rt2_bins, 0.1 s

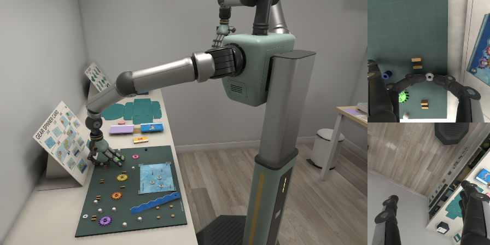R 557 -404 487, 0 0 -100, 0 100 0, 126, tips 0 -75 145, 23 74 147, 0 74 147, -23 74 147. L 521 550 11, -3 -3 -100, 70 71 -4, 11, tips 0 17 130, 23 -101 130, 0 -12 131, -23 -102 129. Base. Camera -521 987 744, 65 -63 -42, -69 -72 1

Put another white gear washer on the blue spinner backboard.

0 128 128 128 128 128 128 0 128 128 128 128 128 128 128 128 128 128 128 128 128 128 128 128 128 128 255 128 128 128 128 129 130 128 128 128 128 130 130 128 128 128
